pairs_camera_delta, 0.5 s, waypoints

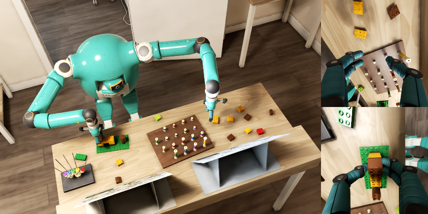R -346 180 1811, 6 59 80, -13 -79 59, 25, tips 0 -20 144, 12 22 146, -12 22 146. L 276 41 1780, 7 61 79, -4 79 -61, 52, tips 0 35 146, 12 -34 147, -12 -34 146. Base. Camera 2362, -6 -61 -79

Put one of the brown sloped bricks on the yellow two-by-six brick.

R: position x=-1 y=+0 z=+0 rotation rx=+0.2 ry=-0.1 rz=+0.2 grip=-13 thumb thumb_x=+0 thumb_y=-1 thumb_z=+0 index index_x=+0 index_y=-1 index_z=+0 middle middle_x=+0 middle_y=-1 middle_z=+0 | L: position x=+0 y=+1 z=+0 grip=+1 thumb thumb_x=+0 thumb_y=+0 thumb_z=+0 index index_x=+0 index_y=-1 index_z=+0 middle middle_x=+0 middle_y=+0 middle_z=+0 | base forward=+0 left=+0 turn_left=+0.0
